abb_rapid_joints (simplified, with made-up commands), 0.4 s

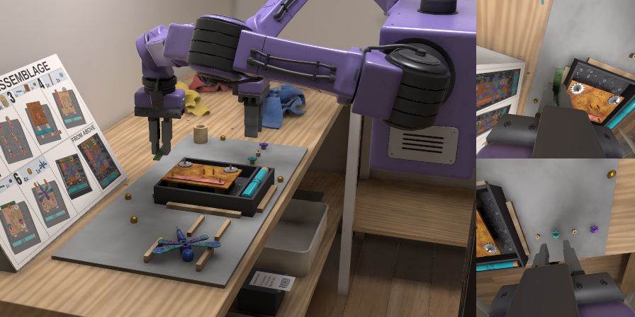R joints 131 36 43 120 -50 -69 81, 421 -148 92, 0 0 -100, 5 -100 0, 31. L joints 101 9 69 67 -45 -91 1, 573 15 86, 1 0 -100, -99 -17 -1, 13. Torso joints 684. Base. Camera 11 1278 597, 28 -89 -36, -95 -30 1
T_ROB_R: MoveAbsJ [130.9,36.0,43.1,120.2,-49.8,-69.0,80.8], v10, fine, tool0;
T_ROB_R: g_MoveTo 30.9;
T_ROB_L: MoveAbsJ [100.9,9.1,68.6,67.4,-45.3,-91.0,0.9], v10, fine, tool0;
T_ROB_L: g_MoveTo 13.0;
Set_torso [683.7];
Set_base [0.0,0.0,0.0];

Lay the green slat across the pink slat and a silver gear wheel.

T_ROB_R: MoveAbsJ [130.8,36.0,43.0,120.2,-49.9,-68.9,80.8], v10, fine, tool0;
T_ROB_L: MoveAbsJ [103.6,19.4,68.2,85.7,-49.6,-88.1,-1.3], v200, fine, tool0;
T_ROB_L: g_MoveTo 9.1;
